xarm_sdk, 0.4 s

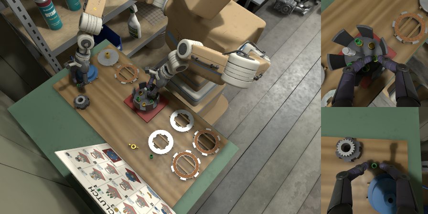R 604 -267 53, 50 2 -87, 4 -100 0, 25, tips 0 -21 145, 0 20 145. L 392 2 81, 37 -33 -87, -68 -74 -1, 11, tips 0 15 146, 0 -13 146. Base. Camera 731 404 970, -32 -30 -90, -72 70 2
right.set_servo_cartesian([603.6, -266.5, 53.3, 179.8, -29.7, 2.6])
right.set_gripper_position(166)
right.move_thumb(0.0, -21.3, 145.1)
right.move_index(0.0, 20.0, 145.4)
left.set_servo_cartesian([391.5, 2.4, 81.0, -179.5, -29.7, -42.7])
left.set_gripper_position(77)
left.move_thumb(0.0, 14.7, 146.0)
left.move_index(0.0, -13.4, 146.4)
base.move(0.0, 0.0, 0.0)

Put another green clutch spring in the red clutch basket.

right.set_servo_cartesian([603.9, -265.6, 41.8, 179.9, -29.8, 2.6])
right.set_gripper_position(110)
right.move_thumb(0.0, -16.7, 145.6)
right.move_index(0.0, 15.0, 146.1)
left.set_servo_cartesian([389.2, 9.8, 126.0, -179.5, -29.7, -42.7])
left.set_gripper_position(137)
left.move_thumb(0.0, 19.3, 145.9)
left.move_index(0.0, -17.4, 146.4)
base.move(0.0, -0.1, 0.0)
